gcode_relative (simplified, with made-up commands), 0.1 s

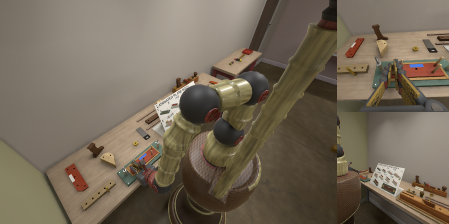R 417 250 85, 81 -17 -56, -21 -98 -1, 6. Base. Camera 50 516 914, 36 -63 -69, -86 -51 2

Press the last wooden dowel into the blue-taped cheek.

G91 G1 X0.4 Y-0.3 Z-1.7 A0.0 B0.0 C0.0 S0.1
